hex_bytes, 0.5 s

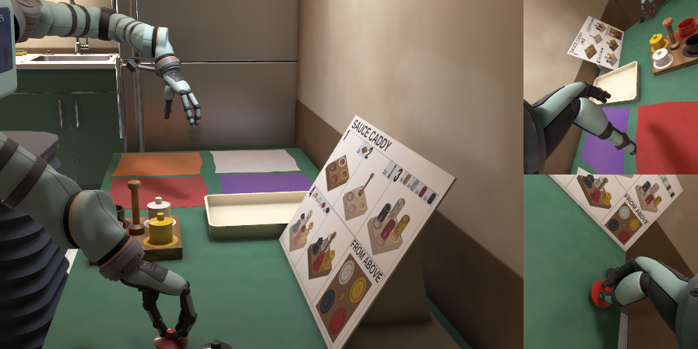R -124 450 711, 6 100 0, 100 -6 -3, 6, tips 13 29 104, 18 48 106, 3 49 106. L -198 281 1380, 0 100 0, -75 0 66, 81, tips 13 10 103, 18 -89 104, 3 -89 105. Base. Camera 483, 0 29 96, 100 -1 0

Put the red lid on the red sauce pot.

87C7DA5D38048037E6FFF800800800800800800800800800800800800800800800000800800800800800800800800800800800800
